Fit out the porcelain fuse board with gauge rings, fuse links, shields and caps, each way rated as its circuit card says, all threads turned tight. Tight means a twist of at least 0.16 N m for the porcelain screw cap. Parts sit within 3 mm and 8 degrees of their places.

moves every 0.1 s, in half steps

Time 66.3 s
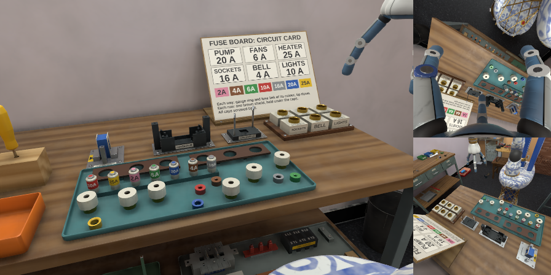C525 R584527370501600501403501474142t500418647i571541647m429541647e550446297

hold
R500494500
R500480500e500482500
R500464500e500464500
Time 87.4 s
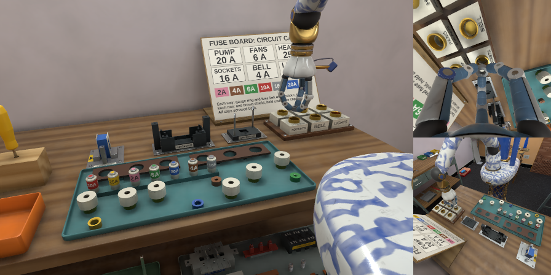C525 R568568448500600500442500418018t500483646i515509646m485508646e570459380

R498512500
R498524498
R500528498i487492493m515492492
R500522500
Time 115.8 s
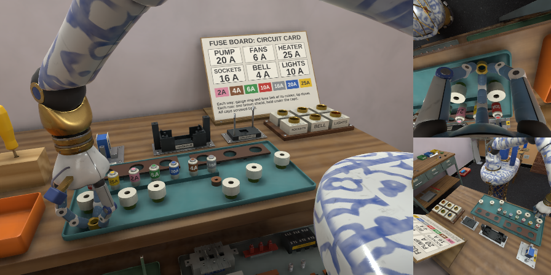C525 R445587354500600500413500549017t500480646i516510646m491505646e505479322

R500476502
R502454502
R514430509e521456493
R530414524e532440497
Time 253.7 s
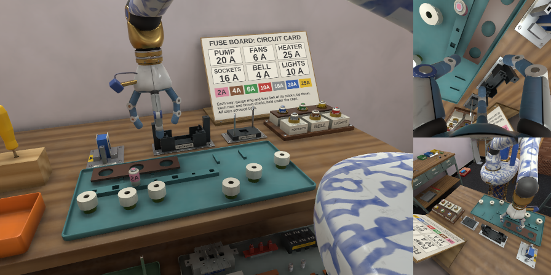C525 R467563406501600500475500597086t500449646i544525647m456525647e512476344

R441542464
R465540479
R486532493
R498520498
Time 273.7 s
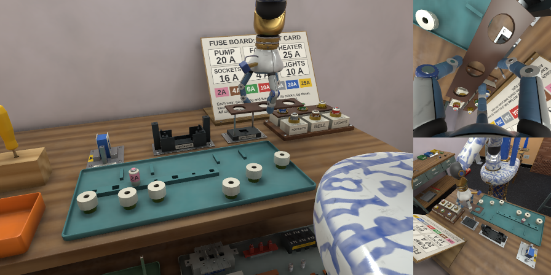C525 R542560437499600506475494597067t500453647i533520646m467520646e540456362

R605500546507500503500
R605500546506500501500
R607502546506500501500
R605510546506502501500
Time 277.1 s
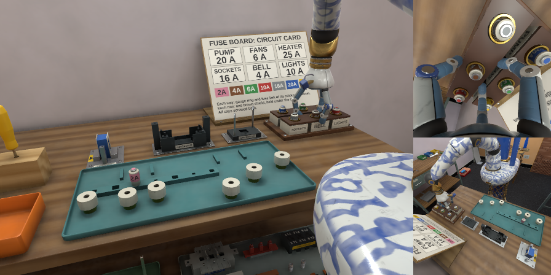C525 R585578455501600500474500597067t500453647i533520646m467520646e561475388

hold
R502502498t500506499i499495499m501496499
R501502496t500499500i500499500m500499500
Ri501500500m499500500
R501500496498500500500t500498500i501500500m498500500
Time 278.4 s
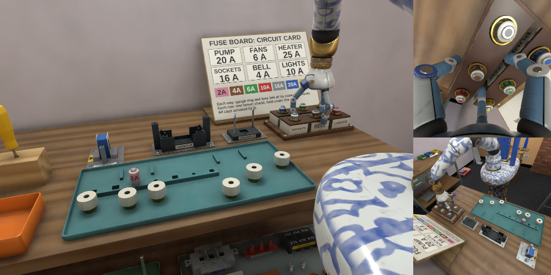C525 R585578455500600500474500597088t500450647i547526646m454525646e561475388

R497454497500490500500t500503500m501500500
R488430482500478500500t500508500i491497500m509496500
R476420464500464500500t500512500i489494500m511495500
R458432442500458500500t500512500i489494500m511495500e477428442
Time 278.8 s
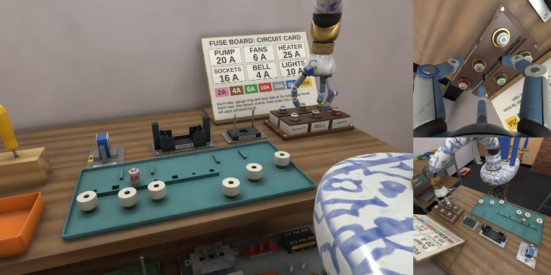C525 R583566451500600500460500592075t500457647i540524646m459523647e560465382

R446456422500458500500t500511500i490494500m511495500e471430433
R439480411498462500500t500505500i491495500m510494500e472438430
R436494408498464500500t500504500i496498500m504498500
R436500408498464500500i496498500m504497500
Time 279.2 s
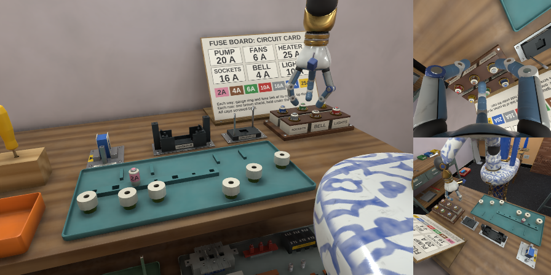C525 R571560434500600501436499577053t500467647i530517646m470517647e555452367

R436500406498466498500t500504499i498498499m503499499
R436502408498468498500t500507498i493496498m508496498
R436504408498470500500t500501500i499499500m501500500
R439512409498470500500t500498501i500500501m500500501
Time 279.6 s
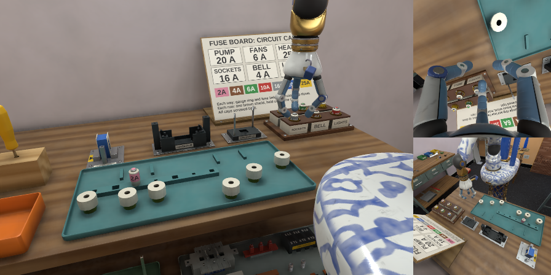C525 R557560415500600501420500560042t500472645i526515645m475515645e553443354

R441520413498466500500
R451532429498462500500e484494475
R463542447498462500500t500499500e482504494
R479540472500472500500
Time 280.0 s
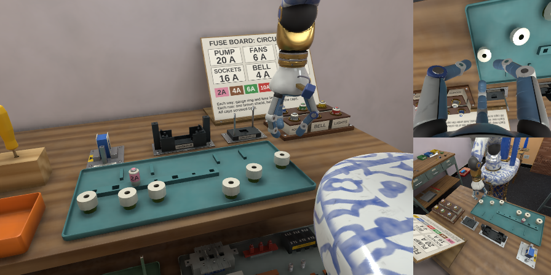C525 R547567400500600500407500538047t500469647i527516647m473516647e550441348

R492530490500484500500
R500518498
R500510500
R500504500
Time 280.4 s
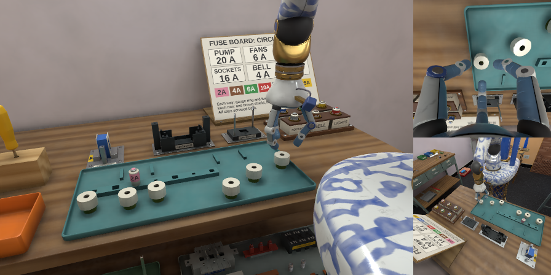C525 R546571399501600500405500531048t500468647i527516647m473516647e549442350

hold
hold
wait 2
R502518502
R503536503
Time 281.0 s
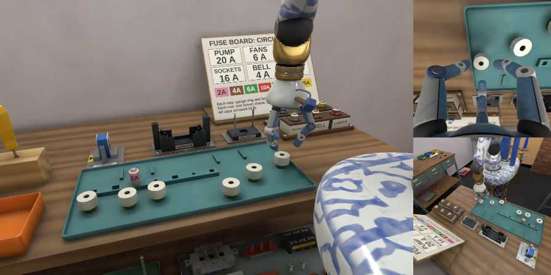C525 R546573399500600500405500531048t500468647i527516647m473516647e549443351

R503542503
R500536502t500503500i498499500m503498500
R500528500t500505500i496498500m505497500
R502520500t500505500
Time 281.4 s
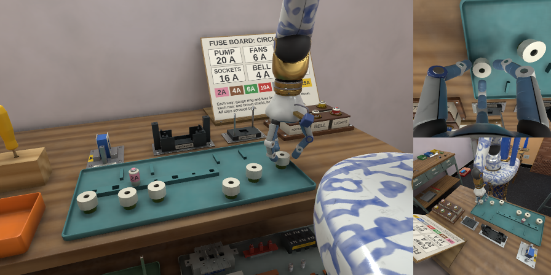C525 R546580400501600500405501531045t500469647i527515647m474515647e547447357

Rt500505500i496498500m505497500
R500502500t500505500i496498500m505497500
Rt500505500i496498500m505497500
Rt500501500i499499500m501499500
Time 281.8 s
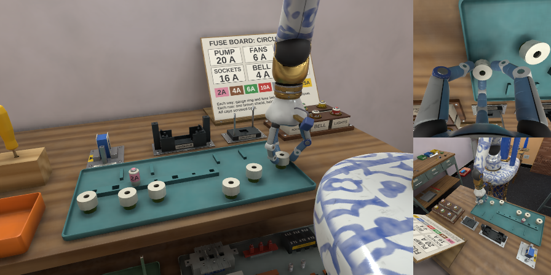C525 R546582400501600500405501531034t500475647i523513647m479512647e547448358

Rt500507497i491495496m509494495
R500496500t500515493i482489491m518489490
R500488500500498500500t500520490i475486486m525486485
R502468500500496500500i477486487
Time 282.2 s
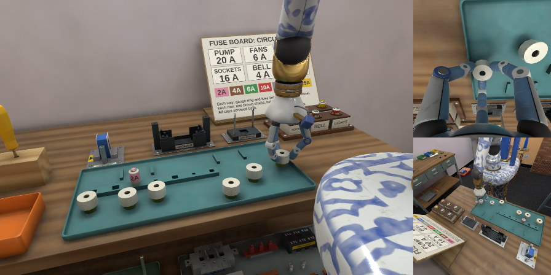C525 R546580400501600500405500530031t500477646i521513646m480512646e548447357

R505448503500490500500
R511424512500480500500
R521410528500472500500t500518492
R533414548500468500500e534474480
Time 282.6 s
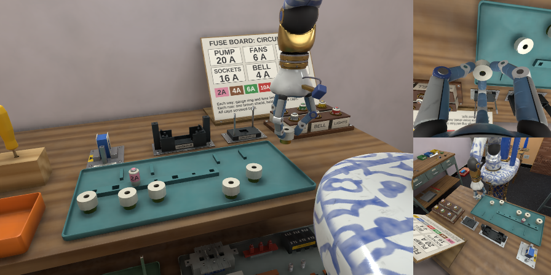C525 R548566402500600500402500518031t500477646i521513646m480512646e554440350

R546432566500466500500
R553454582500468500500
R561472589500472500500
R564486592500474500500
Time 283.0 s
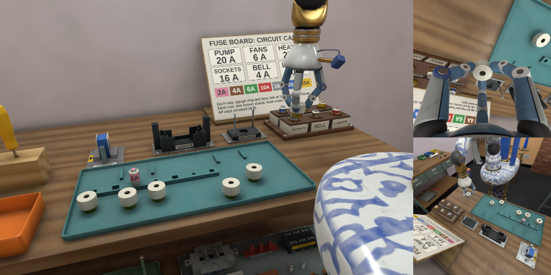C525 R561555420500600500400500493031t500477646i521513646m480512646e560440355

R564494592502474500500
R564498592502474500500
R561500591502476500500
R564500592502478500500
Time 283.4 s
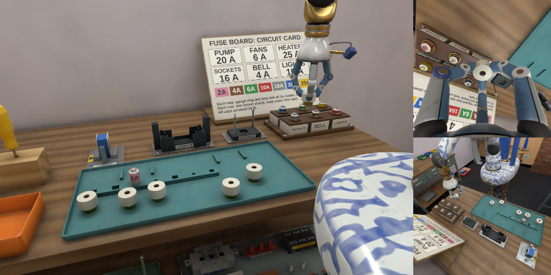C525 R574555439500600499403500475031t500477646i521513646m480512646e565448368

R564500592502482500500
R563502590502482500500
R563504590502482502500
R564506592502480502500e541578563
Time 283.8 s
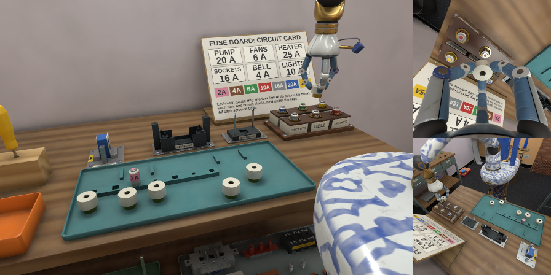C525 R587556458500600499408499462031t500477646i521513646m480512646e573460382

R563512590504476501500
R553520580504472499500
R546526566504472499500
R527528539502476502500
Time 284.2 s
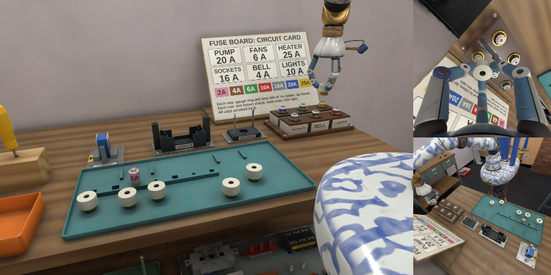C525 R598560473500600499417500444031t500477646i521512646m480512646e583480393

R510526516502484502500
R501516506502492500500
R498508502
R498504500502500500500
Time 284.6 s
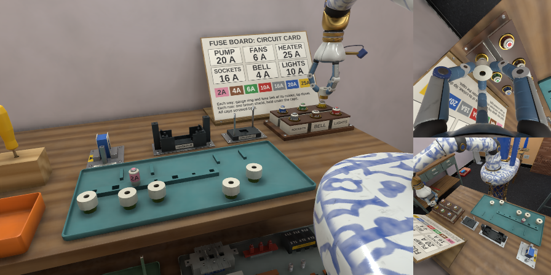C525 R599564474500600500420500440031t500477646i521513646m480512646e585485395

hold
hold
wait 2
R498512502
R498526502
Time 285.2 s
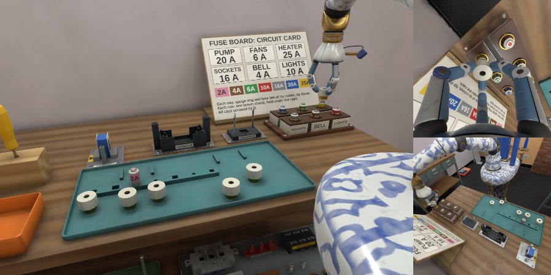C525 R599564474500600500420500440031t500477646i521513646m480512646e585484395

R498532502
R498526500
R500520500
R500516500
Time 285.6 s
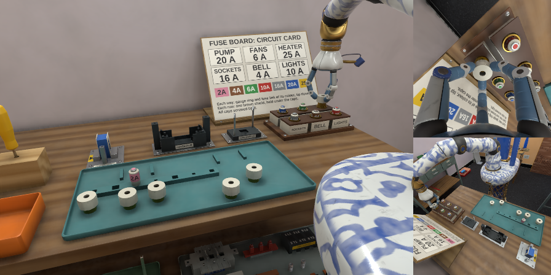C525 R598570474500600500420500440031t500477646i521513646m480512646e585487396

hold
R500502500
hold
hold
R500502500500546500500
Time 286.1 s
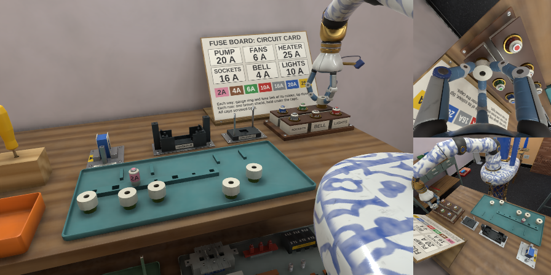C525 R598571474500600500420500440031t500477646i521512646m480512646e585488396

R500502500500590500500
R500502500498612500500
R500502500498614500500
R500502500500614500500
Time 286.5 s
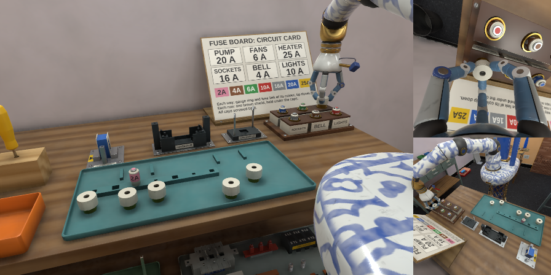C525 R599571474500600500400500497031t500477646i521512646m481512646e583489396

R498502498500614500500
R498502500498616500500e485510499
R498502500498614500500
R498502500500612500500
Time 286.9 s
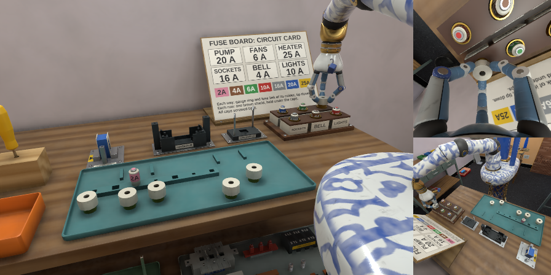C525 R599571474500600500430500571031t500477646i521512646m480512646e581490397

R498502500500614500500
R498502500500614500500
R498502500498614500500
R498502500498614500500i477487487m523487487
